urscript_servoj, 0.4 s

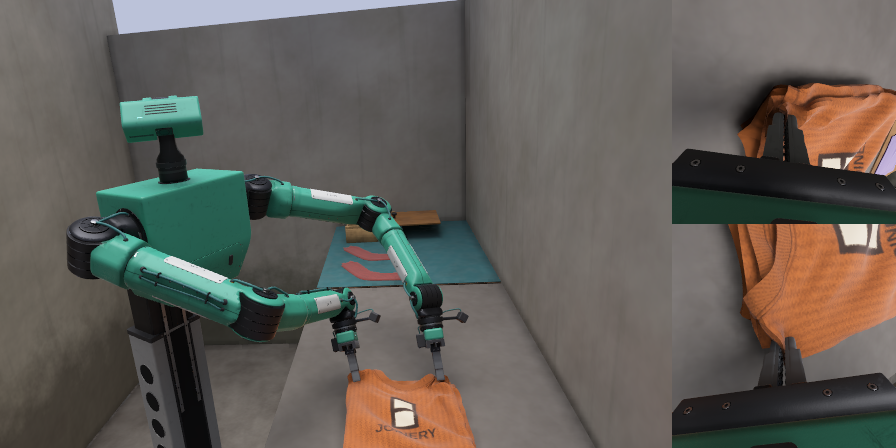R joints 67 -19 -113 73 50 -96 70, 464 177 69, 43 -34 -84, 42 -75 51, 4. L joints 65 52 -95 86 -96 34 -117, 659 285 73, 35 -39 -85, 42 -75 51, 3. Torso joints 768. Base. Camera 1135 -752 840, -58 77 -28, 81 58 -8
servoj([1.1653, -0.3349, -1.9658, 1.2712, 0.8770, -1.6694, 1.2171]) # right
rq_move(245) # right
servoj([1.1390, 0.9034, -1.6624, 1.4951, -1.6689, 0.5889, -2.0388]) # left
rq_move(248) # left
set_torso([0.768])
set_base([0.000, 0.000, 0.0000])

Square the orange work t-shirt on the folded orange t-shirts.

servoj([1.1760, -0.3190, -1.9625, 1.2888, 0.8801, -1.6723, 1.2037]) # right
rq_move(190) # right
servoj([1.1466, 0.8916, -1.6622, 1.4974, -1.6888, 0.5925, -2.0132]) # left
rq_move(199) # left
set_base([0.000, 0.000, 0.0002])
